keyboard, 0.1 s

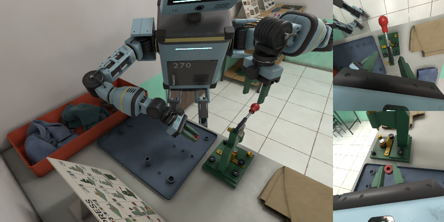R 94 605 544, 76 58 -28, -34 0 -94, 23. L 282 379 524, 0 100 -1, 41 -1 -91, 57. Base. Camera 701, -3 64 77, 100 5 0

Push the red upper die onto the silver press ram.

R> d19 f2 s6 e4 x23
